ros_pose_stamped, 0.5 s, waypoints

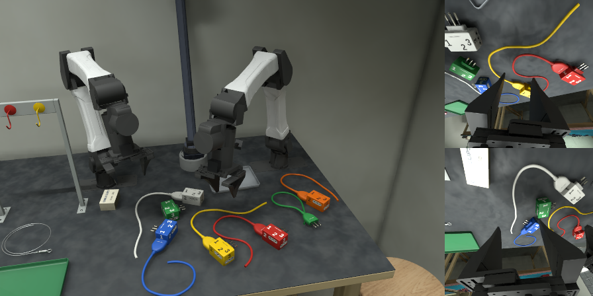R 240 -199 133, 22 16 -96, -31 95 8, 75. L 309 61 94, 19 -14 -97, 64 77 1, 52. Camera 1129 -90 704, -86 15 -49, 18 98 -1
right_pose: {position: {x: 0.2396, y: -0.1995, z: 0.1331}, orientation: {x: -0.151, y: 0.979, z: 0.061, w: 0.121}}
right_gripper: {position: 0.0750}
left_pose: {position: {x: 0.3085, y: 0.0613, z: 0.0944}, orientation: {x: 0.338, y: 0.934, z: -0.033, w: 0.114}}
left_gripper: {position: 0.0518}

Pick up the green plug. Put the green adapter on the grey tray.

right_pose: {position: {x: 0.2610, y: -0.1591, z: 0.1109}, orientation: {x: -0.524, y: 0.849, z: 0.032, w: 0.060}}
left_pose: {position: {x: 0.3382, y: 0.1835, z: 0.0953}, orientation: {x: 0.109, y: 0.986, z: -0.009, w: 0.129}}
